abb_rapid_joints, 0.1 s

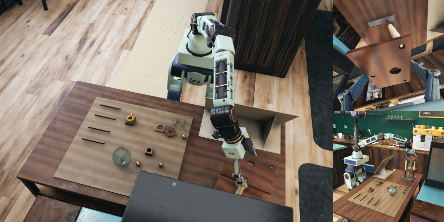R joints -20 58 -16 45 44 69 100, 710 302 1096, 10 49 -86, -98 19 -1, 125. Torso joints 446. Base. Camera 1271 115 2060, -61 -14 -78, -25 97 1
MoveAbsJ [-20.1,58.5,-15.7,45.2,43.9,69.0,100.5], vmax, fine, tool0;
g_MoveTo 125.3;
Set_torso [445.6];
Set_base [0.0,0.0,0.0];

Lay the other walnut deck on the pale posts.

MoveAbsJ [-21.0,58.8,-18.0,45.6,46.1,69.2,99.6], vmax, fine, tool0;
g_MoveTo 115.7;
Set_torso [444.2];
